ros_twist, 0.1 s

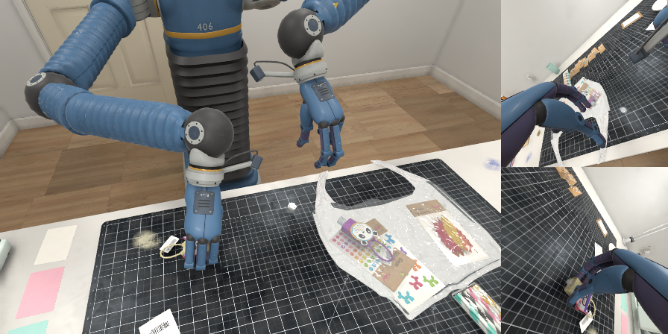R 938 -114 788, -8 -19 -98, 98 -17 -5, 30, tips 15 16 144, 23 61 142, 6 61 142, -10 68 137. L 827 143 894, 1 0 -100, -97 -24 -1, 61, tips 15 -3 143, 23 -78 142, 7 -79 142, -9 -32 70. Camera 1247 -86 1290, -70 16 -69, 23 97 -1

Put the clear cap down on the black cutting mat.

right_twist: {linear: {x: 0.011, y: 0.006, z: -0.032}, angular: {x: 0.00, y: 0.00, z: 0.00}}
right_gripper: {position: 0.015}
right_thumb: {thumb_x: 0.000, thumb_y: 0.000, thumb_z: 0.000}
right_index: {index_x: 0.000, index_y: 0.000, index_z: 0.000}
right_middle: {middle_x: 0.000, middle_y: 0.000, middle_z: 0.000}
right_ring: {ring_x: 0.000, ring_y: 0.000, ring_z: 0.000}
left_twist: {linear: {x: -0.045, y: 0.047, z: 0.047}, angular: {x: 0.03, y: 0.04, z: -0.18}}
left_gripper: {position: 0.061}
left_thumb: {thumb_x: 0.000, thumb_y: 0.000, thumb_z: 0.000}
left_index: {index_x: 0.000, index_y: 0.000, index_z: 0.000}
left_middle: {middle_x: 0.000, middle_y: 0.000, middle_z: 0.000}
left_ring: {ring_x: 0.000, ring_y: 0.000, ring_z: 0.000}
